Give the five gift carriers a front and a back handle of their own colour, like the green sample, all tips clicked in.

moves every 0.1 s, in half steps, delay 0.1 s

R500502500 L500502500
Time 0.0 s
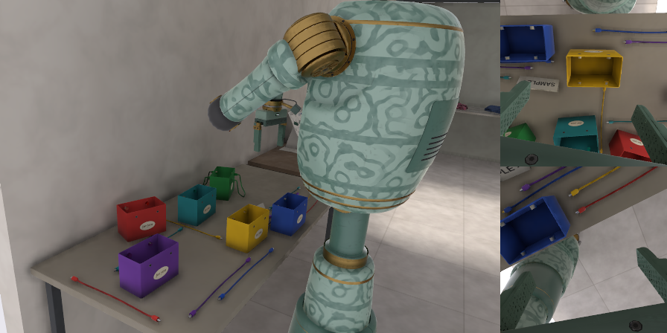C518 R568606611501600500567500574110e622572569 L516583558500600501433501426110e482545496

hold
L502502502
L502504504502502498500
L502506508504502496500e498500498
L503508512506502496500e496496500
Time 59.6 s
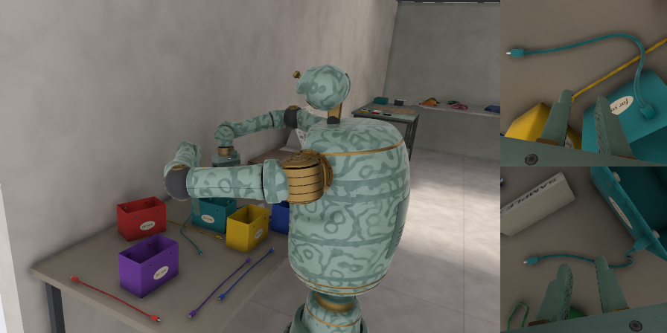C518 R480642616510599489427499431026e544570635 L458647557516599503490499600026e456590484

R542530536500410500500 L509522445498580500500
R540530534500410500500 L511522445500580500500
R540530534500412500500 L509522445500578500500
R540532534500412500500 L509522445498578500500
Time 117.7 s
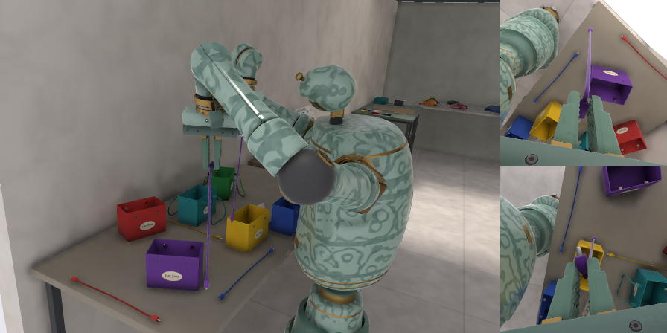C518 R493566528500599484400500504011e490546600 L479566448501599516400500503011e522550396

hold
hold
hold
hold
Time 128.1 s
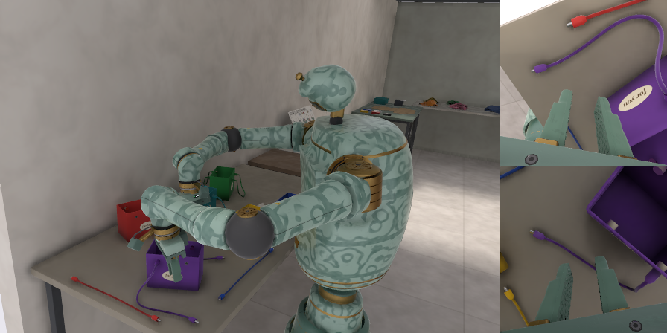C518 R462644517512599491441500419026e482586588 L458648463515599507459500591026e502585410

R571544525500418500500 L550528456500588500500
R565542523500424498500 L548526458500582500500
R555534521500434498500 L542524464500572500500
R543526516500450500500 L531518472500556500500
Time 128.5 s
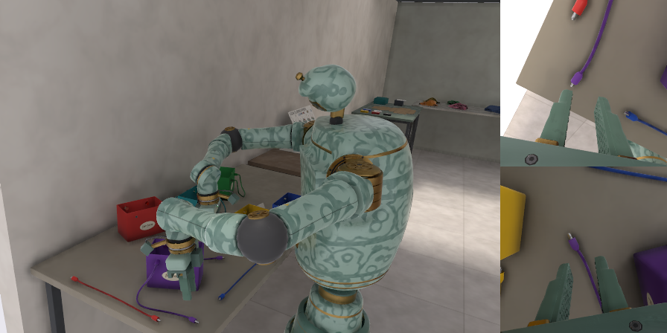C518 R477653522516599499497500400026e482587592 L469654453515599497522500598026e507583403

R529518511500468500500 L519512481500536498500
R514510505500482500500 L512508489500520498500
hold
R502502500
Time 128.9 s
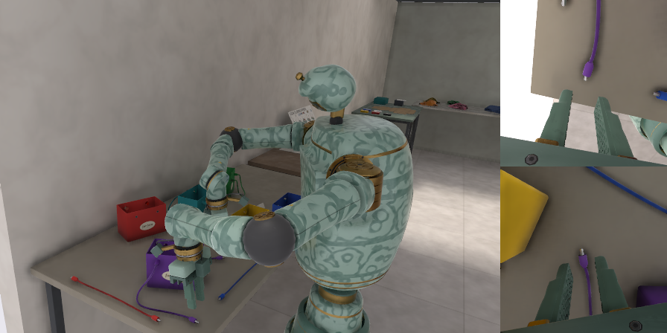C518 R482656524515599503520500402026e483587593 L472656449514599493545499589026e510582400

hold
hold
R496510500 L496510504
R490524500500502500500 L490522506
R484542501500504500500 L483538511498498502500
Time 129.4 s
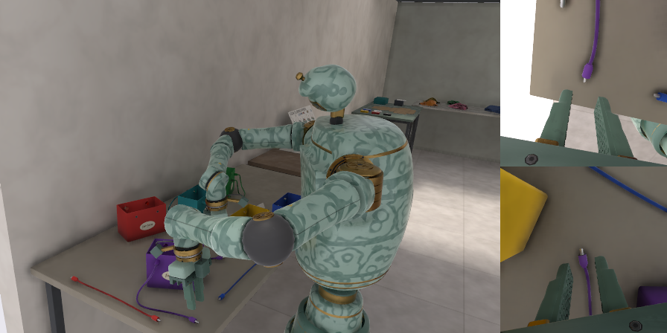C518 R482657524515599503519500402026e483587592 L472657450515599493545499589026e510582401

R482556501500506500500 L479552513
R486558501 L486554509
R494550500 L496546504
R500534500 L500532502
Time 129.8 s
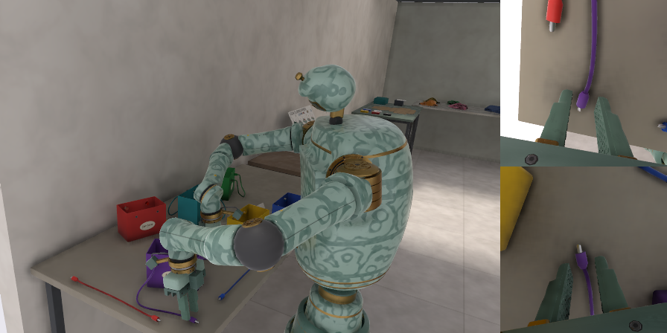C518 R478669524516599503516500401026e483594591 L468668452514599493544500590026e506588405

R500518500 L500518500
R500508500 L500510500
hold
hold
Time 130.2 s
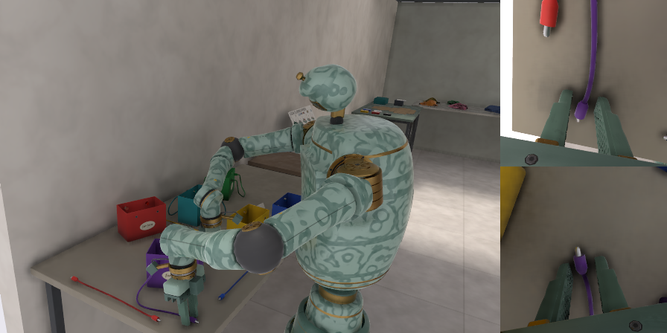C518 R478672524515599503516500401026e484596590 L468671452514599493544500590025e506590406

R500508502500500500474 L500506500500500500475
hold
R502508500
hold
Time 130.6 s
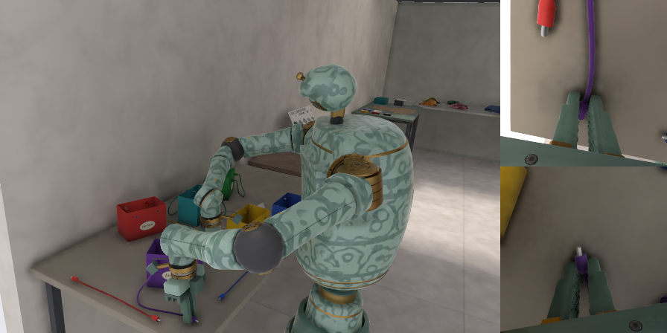C518 R478672524515599503516500401011e484596590 L468671453514599493544500590011e506590406

R502502498 L500498496
R502490500 L500484496
R502476500500502498500 L500472500500498500500
R502468500500504500500 L500468502500492500500
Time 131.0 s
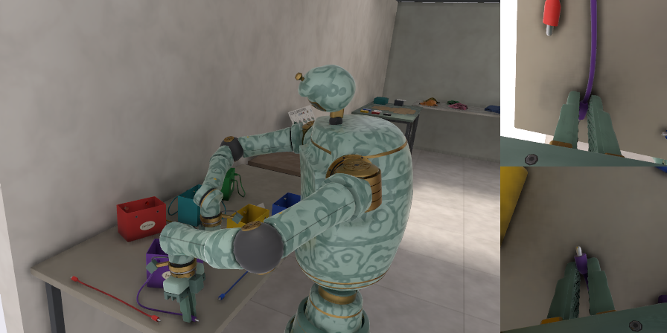C518 R478671524515599503516500401011e484595590 L468670452514599493544500590011e506589406

R496472498500514500500 L498472506500480500500
R488478497500532500500 L492478510500460500500
R478478493500550500500 L485478519500440500500
R467476490500566500500 L479478527500424500500
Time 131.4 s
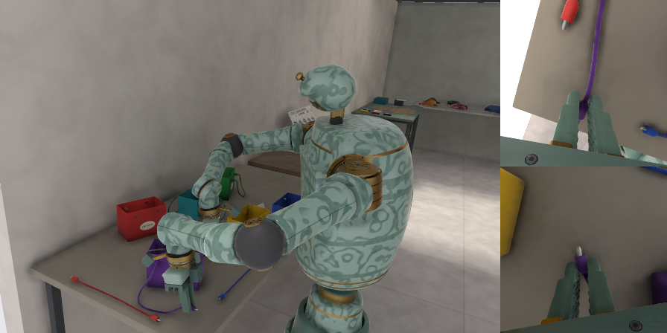C518 R476664524516599500498500400011e484593592 L467662454515599496522500598011e506587405

R461476486500576500500 L475478529500414500500
R457478484500580500500 L473478529500412502500
R455478484500584500500 L471478531500410502500
R455478484502584500500 L474480533500410500500
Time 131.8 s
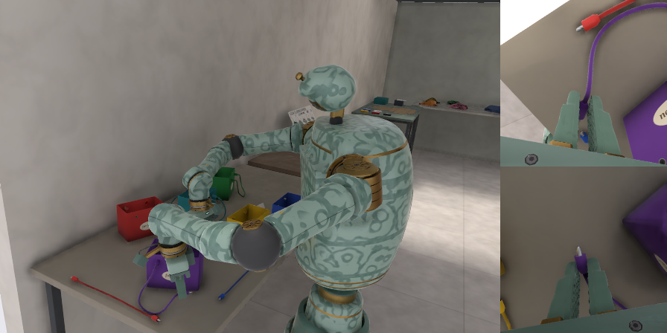C518 R467658520513599491442500418011e484594593 L461657460514599506458500591011e505589407

R455480484502582500500 L474480533500410500500
R455480484500582502500 L471482531500410502500
R459482486500578502500 L473482529500416502500
R463486488500566500500 L477484527500426500500
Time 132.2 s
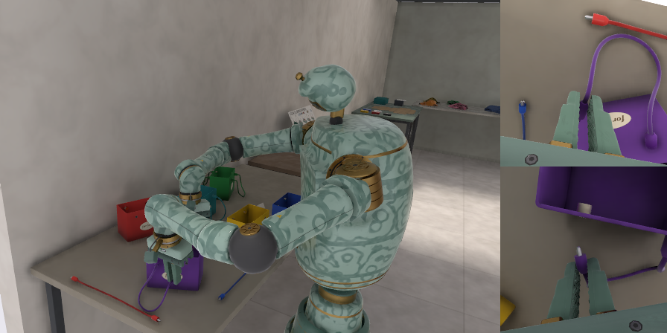C518 R458653517506599486408500462011e484596591 L455653467507599513413500550011e504592410

R473490489500550500500 L483488523500442500500
R484494493500534500500 L489494515500460500500
R492498498500518502500 L494498506500478502500
hold
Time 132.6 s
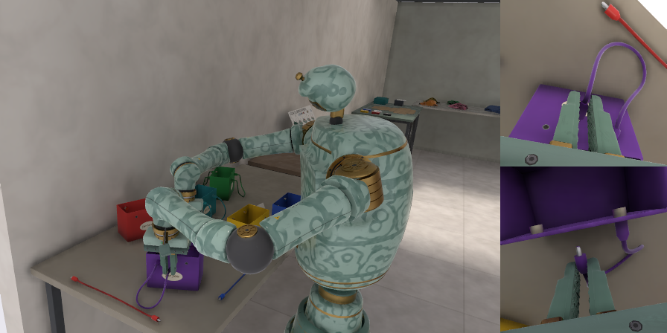C518 R451651515500599485400501503011e484596588 L451649472501599516400500505011e502594412

R500500500500500500500
hold
hold
hold
R522502497 L520502503500500498500
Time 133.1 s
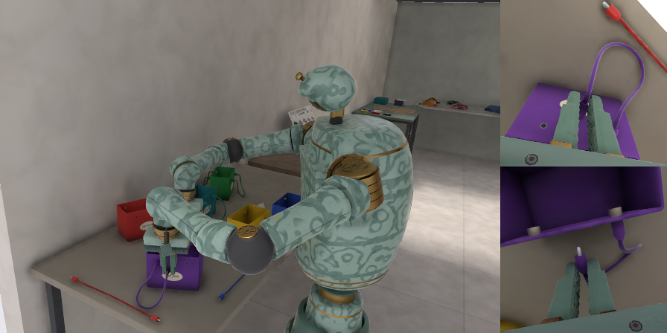C518 R451650515500599485400500504011e484596588 L451650472500599516400499503011e502595412

R540502494500498500500 L540502506
R544500492500496500500 L544502508
R539500488 L541502512
R523502489 L523502513500502498500
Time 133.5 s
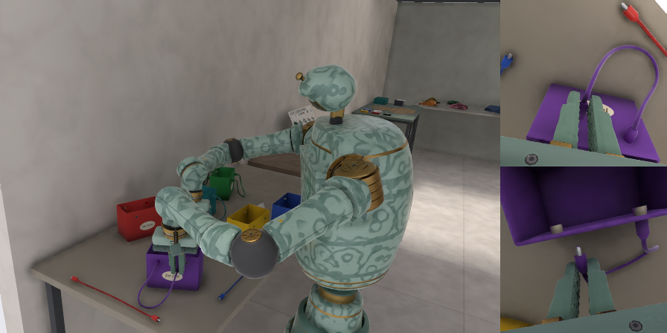C518 R457650514500599484400500502011e484597590 L457649473500599515400500503011e505595409

R508504490 L507502512
hold
hold
R502500500 L502500500
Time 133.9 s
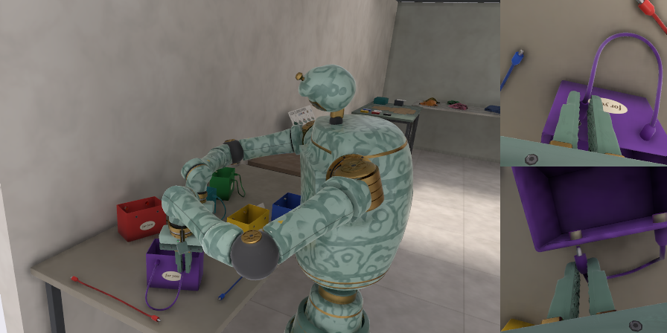C518 R460651512500599485400500502011e484598589 L460650475501599515400501504011e505596410

hold
hold
R500502498 L502502502
R500502496498500502500 L502500504498498502500
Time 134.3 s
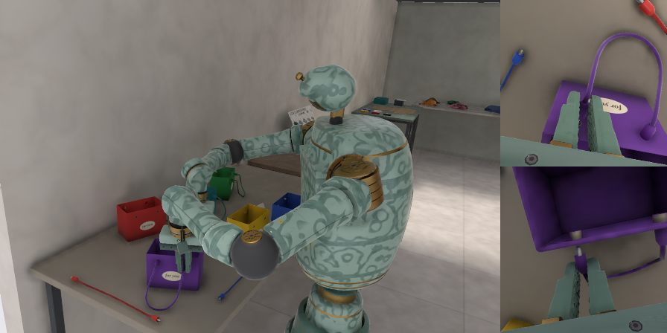C518 R460650512500599484400500502011e484598589 L460650475501599515400501504011e505596410

R502502494 L502500506
R502500494 L500502508
R502500490 L501502512502502500500
R501500486498500500500 L501500514504500500500
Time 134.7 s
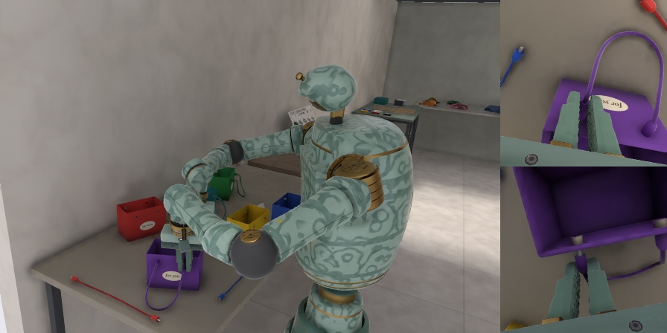C518 R460650510499599484400500502011e484598588 L460649476500599515400500503011e504596410

R501498480494498500500 L503498520506500500500
R501498476492498500500 L503498526508502500500
R501500480492500500500
hold
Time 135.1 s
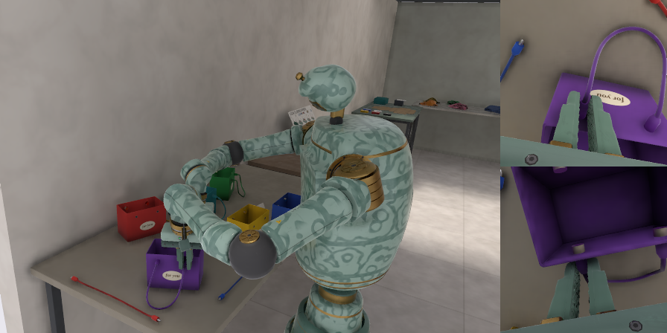C518 R460650508500598482400500502011e484598586 L460649478501599517400500503011e504597411

L503500518506502502500
R503498486
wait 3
R504498490496498500500 L502500510504502500500
R504500494498498500500 L502502506502502500500
R502502500502498502500 L502502500498500500500
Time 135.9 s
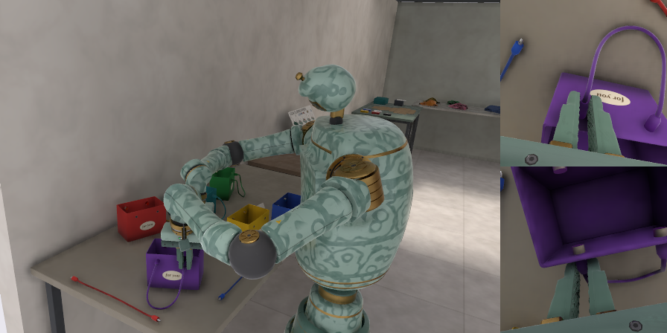C518 R460650508500598482400500503011e484598586 L460649478501599517400500503011e504597411

R502502504 L502502496
R502502506502498500500 L502502496498500500500
hold
hold
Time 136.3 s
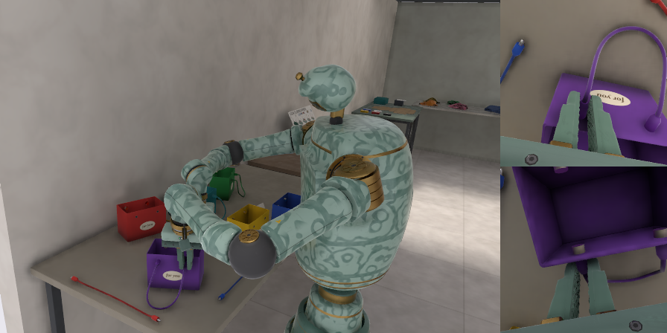C518 R460650508499599483400500501011e484598586 L461649478501599516400500504011e503596411

hold
R500502504502500500515 L500502494498500500515
hold
hold
hold
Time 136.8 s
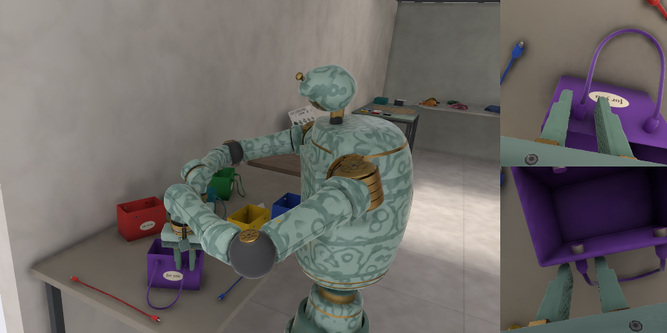C518 R460650509499599484400500501026e484598586 L461650478501599515400500504026e504596411

R502496500 L500494502
R502486500 L500484502
R502478502 L502476500500502502500
R502474504 L502476500500508500500
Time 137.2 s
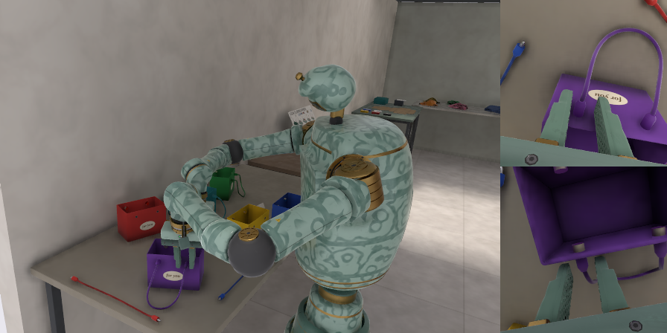C518 R460649509499599484400500501026e484597586 L460648478501599515400500504026e503595411

R507474516 L496474504498522500500
R512478535 L490474510496540500500
R521480559 L481474519494558500500
R530482581 L473474525492574502500
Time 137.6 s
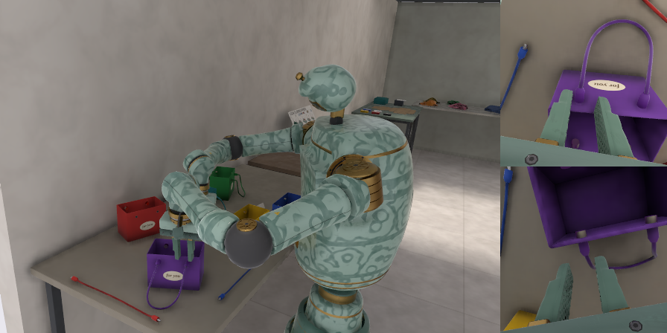C518 R462643513499599484400499501026e483594591 L459642479503599513402500521026e501590413

R533482595 L467476532492582504500
R535484598 L464478534494584504500
R537484600 L462480534494584506500
R539486602500500500500 L462484534496586508500
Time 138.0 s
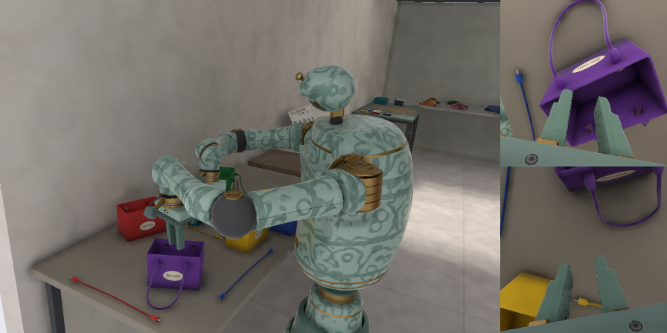C518 R467639529499599484400499502026e489592610 L453637484506600506426500567026e493581424

R535488594 L465486532496580508500
R530490579500500498500 L469488528498570506500
R523494557 L475492519500554506500
R514496537 L485496513500534504500
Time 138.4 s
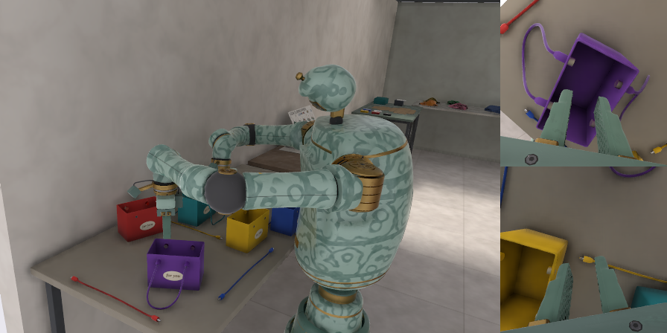C518 R476635552499599483400499502026e501589629 L444633492502600500485501599026e488574436

R507498520 L492500506500518502500
L498502502
hold
L502502500500500502500
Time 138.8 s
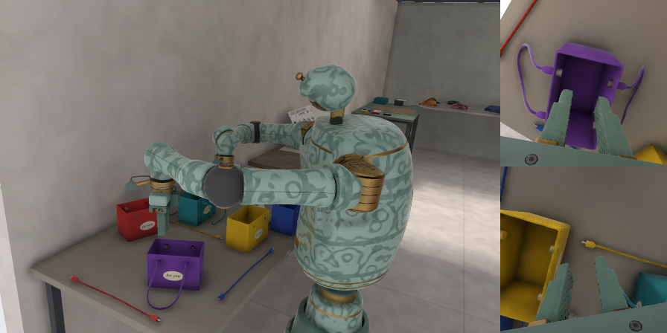C518 R478634558499599483400499502026e505588634 L442632494500600499503501600026e488573438

hold
hold
L500500498500500500540
L500502498500500500540
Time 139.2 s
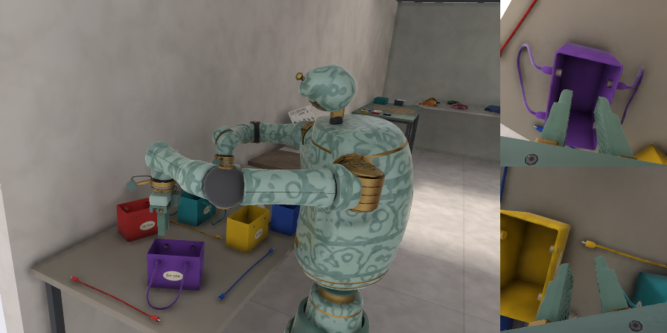C518 R478634558499599483400500502026e505588634 L442632494499600499503501600026e488573438

L502502500500500500540
L502502500500500500540
L500500500500500500539
hold
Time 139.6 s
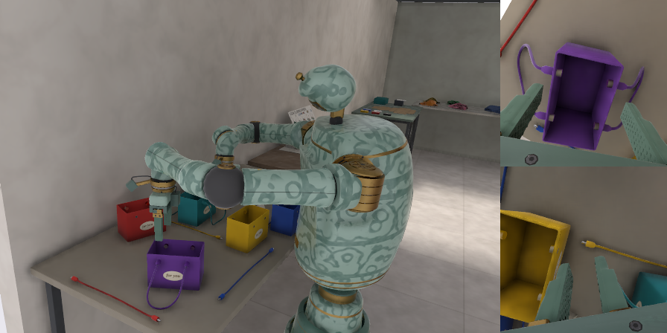C518 R478634558499599483400500502026e505588634 L442632494500600499503501600085e488573438

hold
L502502500
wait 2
L506504500
L514508499
